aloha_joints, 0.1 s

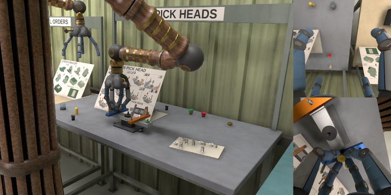R joints 35 56 -112 122 50 -92 -17, 416 -4 91, 0 0 -100, -33 94 0, 20, tips 0 -22 179, 19 1 178, 7 18 177, -20 8 178. L joints 79 96 -100 115 91 -78 -7, 566 470 318, 0 0 -100, -73 68 0, 195, tips 0 110 179, 110 0 179, 0 -109 179, -110 0 179. Torso joints 532. Base. Camera -523 -940 507, 76 60 -26, 63 -78 3
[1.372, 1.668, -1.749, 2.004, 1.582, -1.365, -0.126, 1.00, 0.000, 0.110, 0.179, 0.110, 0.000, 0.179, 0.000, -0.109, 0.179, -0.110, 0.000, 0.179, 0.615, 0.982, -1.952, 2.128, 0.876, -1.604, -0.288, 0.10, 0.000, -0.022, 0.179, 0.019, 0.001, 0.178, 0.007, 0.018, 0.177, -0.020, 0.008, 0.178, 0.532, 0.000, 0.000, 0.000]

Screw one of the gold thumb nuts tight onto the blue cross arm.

[1.372, 1.668, -1.750, 2.004, 1.581, -1.365, -0.126, 1.00, 0.000, 0.110, 0.179, 0.110, 0.000, 0.179, 0.000, -0.110, 0.179, -0.110, 0.000, 0.179, 0.617, 0.980, -1.949, 2.128, 0.876, -1.605, -0.283, 0.11, 0.000, -0.024, 0.179, 0.020, 0.002, 0.178, 0.006, 0.020, 0.177, -0.021, 0.007, 0.178, 0.533, 0.000, 0.000, 0.000]
